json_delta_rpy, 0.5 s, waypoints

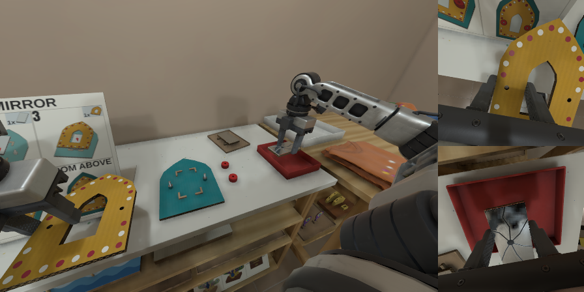R 327 -519 64, 0 1 -100, -98 20 0, 55. L 384 82 114, 24 -8 -97, -31 -95 0, 46. Base. Head -37 32. Camera 112 -53 342, 68 -51 -53, -60 -80 0

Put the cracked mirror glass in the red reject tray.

{"right": {"position": {"x": -6.1, "y": -19.8, "z": -44.1}, "rotation": {"roll": -0.2, "pitch": -0.1, "yaw": -4.8}, "grip": 0.41}, "left": {"position": {"x": 0.0, "y": -0.4, "z": 0.0}, "rotation": {"roll": -0.2, "pitch": -0.2, "yaw": 0.1}, "grip": 0.32}, "base": {"forward": -0.3, "left": 0.1, "turn_left": 0.0}, "head": {"pan": 0.7, "tilt": -0.1}}
